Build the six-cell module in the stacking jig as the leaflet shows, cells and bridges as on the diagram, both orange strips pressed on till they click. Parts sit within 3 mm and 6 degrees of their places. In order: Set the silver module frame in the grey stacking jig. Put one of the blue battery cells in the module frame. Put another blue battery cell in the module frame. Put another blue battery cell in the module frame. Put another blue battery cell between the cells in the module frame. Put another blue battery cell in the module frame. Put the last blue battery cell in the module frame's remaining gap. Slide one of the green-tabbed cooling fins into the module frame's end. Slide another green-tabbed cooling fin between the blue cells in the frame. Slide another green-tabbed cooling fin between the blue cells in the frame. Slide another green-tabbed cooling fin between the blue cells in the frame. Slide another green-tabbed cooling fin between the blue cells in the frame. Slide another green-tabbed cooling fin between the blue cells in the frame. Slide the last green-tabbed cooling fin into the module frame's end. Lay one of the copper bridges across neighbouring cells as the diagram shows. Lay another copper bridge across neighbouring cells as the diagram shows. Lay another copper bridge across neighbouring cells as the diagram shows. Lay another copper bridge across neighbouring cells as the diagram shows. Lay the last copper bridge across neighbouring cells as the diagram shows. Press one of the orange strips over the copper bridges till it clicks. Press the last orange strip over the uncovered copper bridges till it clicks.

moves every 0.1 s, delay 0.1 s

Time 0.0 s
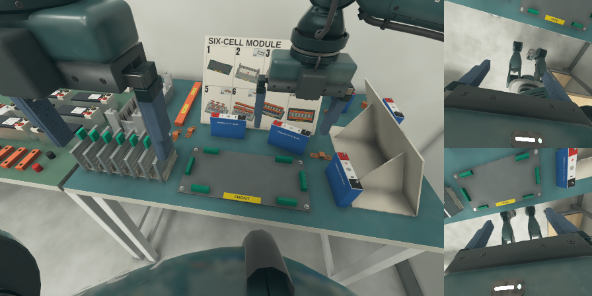C546 R532559323500600501599500485110e597516289 L470539289501600500599499484110e395495286 E510546

hold
R500498500 L500498500
R500493500e500493500 L500493500e500493500
R500489500e500489500 L500489500e500488500
R500492500e500491500 L500492500e500491500
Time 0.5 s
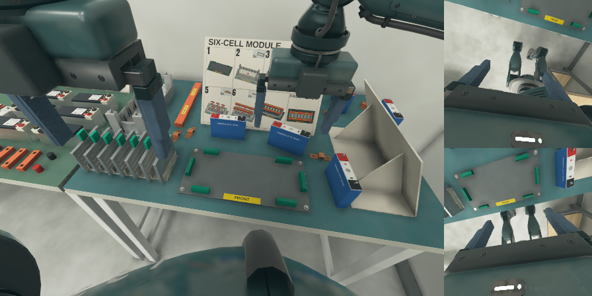C546 R532559323500600501599500485110e597516289 L470539289501600500599499484110e395495286 E510546

hold
hold
hold
B507503500
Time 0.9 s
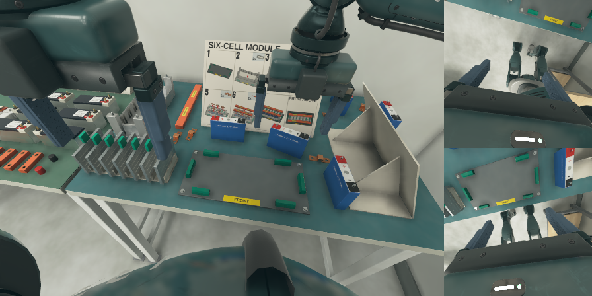C546 R532559323500600501599500485110e597516289 L470539289501600500599499484110e395495286 E510546

B520509500
B534516500
B544520500
B547521500
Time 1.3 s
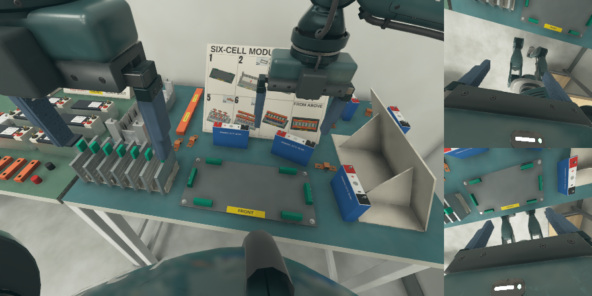C546 R532559323500600501599500485110e598516289 L470539289501600500599499484110e395495286 E510546

B543519500
B533515499
B520509499
hold
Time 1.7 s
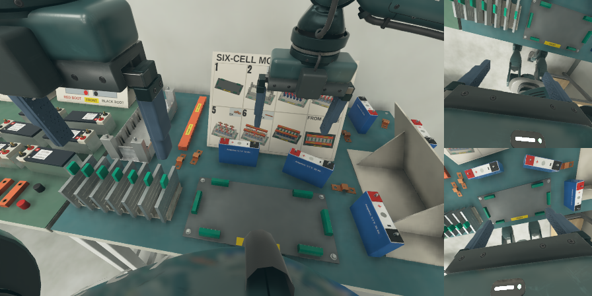C546 R532559323500600500599500485110e598516289 L470539288501600500599499484110e395495285 E510546

hold
hold
hold
hold
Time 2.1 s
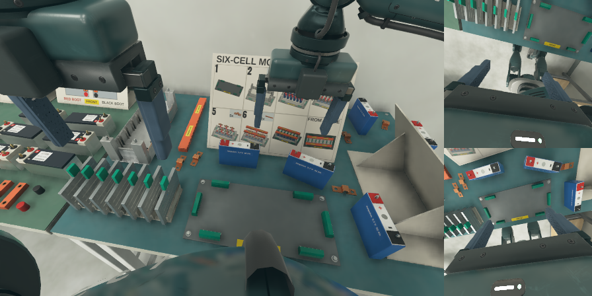C546 R532559323500600501599500485110e597516289 L470539289501600500599499484110e395495286 E510546

hold
hold
R506501497500501500500 L499502504500496500460
R514502493500503500500 L497505510500492500460
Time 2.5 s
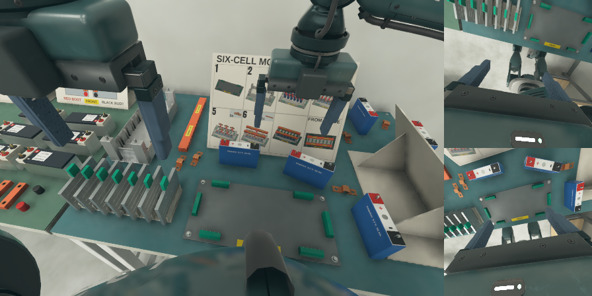C546 R533559322500600501599500484110e599516289 L470539289501600500599499487109e395495286 E510546

R526503486500505500500 L496510517500485500460
R536504481500507500500 L494514524500478500460
R543504477500508500500 L493516529500473500460e496506501
R547505475499509500500 L493518532500471500460e497505501
